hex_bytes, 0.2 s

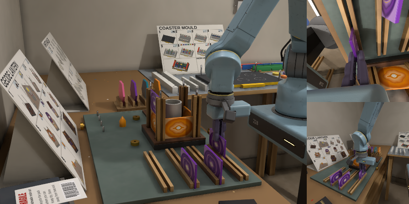R 168 337 813, 0 100 0, -96 0 -26, 4. Base. Camera 406, 0 29 96, 100 0 0

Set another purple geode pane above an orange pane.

7FE7FE669800800800FFF800800800
